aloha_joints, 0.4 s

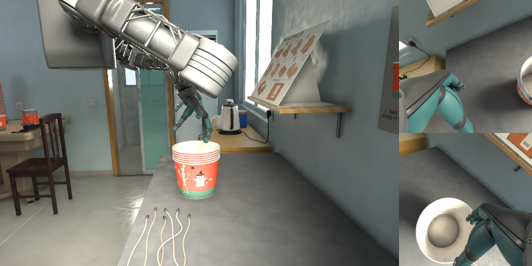R joints 55 32 -89 125 40 -95 100, 323 -30 243, -35 6 -94, 92 -14 -35, 96, tips 15 -12 123, 21 105 124, 4 106 126, -12 107 122. L joints 47 69 -67 131 52 -80 69, 381 239 280, -36 -5 -93, -92 -11 36, 96, tips 15 12 123, 21 -104 125, 4 -106 125, -13 -107 122. Torso joints 555. Base. Camera 101 -958 453, 26 94 -21, 96 -27 -2
[0.812, 1.198, -1.177, 2.282, 0.911, -1.389, 1.203, 1.00, 0.015, 0.012, 0.123, 0.021, -0.104, 0.125, 0.004, -0.106, 0.125, -0.013, -0.107, 0.122, 0.962, 0.563, -1.549, 2.189, 0.693, -1.660, 1.744, 1.00, 0.015, -0.012, 0.123, 0.021, 0.105, 0.124, 0.004, 0.106, 0.126, -0.012, 0.107, 0.122, 0.555, 0.000, 0.000, 0.000]

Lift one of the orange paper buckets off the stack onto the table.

[0.736, 1.323, -1.217, 2.357, 0.625, -1.023, 1.004, 1.00, 0.015, 0.012, 0.123, 0.021, -0.106, 0.125, 0.004, -0.106, 0.125, -0.013, -0.106, 0.122, 0.983, 0.503, -1.715, 2.210, 0.319, -1.546, 1.591, 1.00, 0.015, -0.011, 0.123, 0.021, 0.105, 0.124, 0.004, 0.106, 0.126, -0.012, 0.107, 0.122, 0.554, 0.000, 0.000, 0.000]
